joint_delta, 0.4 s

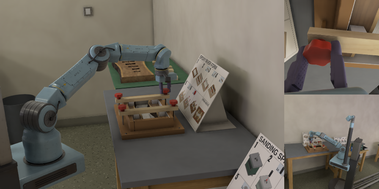R joints -18 64 -54 53 -103 -97 112, 737 -11 112, 0 0 -100, -97 25 0, 33. Torso joints 500. Base. Camera -559 -1313 693, 63 71 -31, 74 -67 -5

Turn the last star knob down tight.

R504513492469520478917491 B500500500
